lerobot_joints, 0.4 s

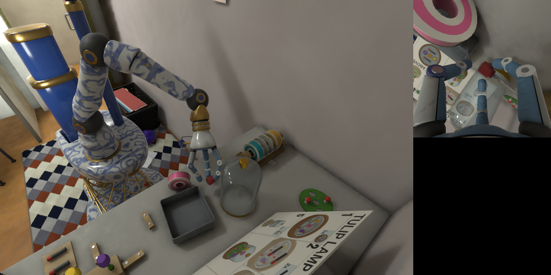R joints -28 24 5 99 -56 55 -7, 587 145 57, 55 -41 -72, 36 90 -24, 42, tips 0 -28 146, 25 14 146, -25 15 146. Torso joints 287. Camera 863 -148 611, -50 53 -69, 73 68 -1
{"j1.pos": -28.4, "j2.pos": 23.9, "j3.pos": 5.4, "j4.pos": 99.4, "j5.pos": -56.1, "j6.pos": 54.5, "j7.pos": -6.8, "grip.pos": 29, "thumb_x.pos": 0.0, "thumb_y.pos": -28.4, "thumb_z.pos": 146.4, "index_x.pos": 25.3, "index_y.pos": 14.1, "index_z.pos": 146.3, "middle_x.pos": -25.3, "middle_y.pos": 14.7, "middle_z.pos": 146.4, "t1.pos": 287.5}

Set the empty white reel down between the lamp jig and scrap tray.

{"j1.pos": -30.4, "j2.pos": 21.2, "j3.pos": 9.5, "j4.pos": 95.9, "j5.pos": -53.8, "j6.pos": 57.5, "j7.pos": -18.6, "grip.pos": 33, "thumb_x.pos": 0.0, "thumb_y.pos": -31.4, "thumb_z.pos": 146.4, "index_x.pos": 27.3, "index_y.pos": 16.1, "index_z.pos": 146.3, "middle_x.pos": -27.3, "middle_y.pos": 15.7, "middle_z.pos": 146.4, "t1.pos": 287.5}
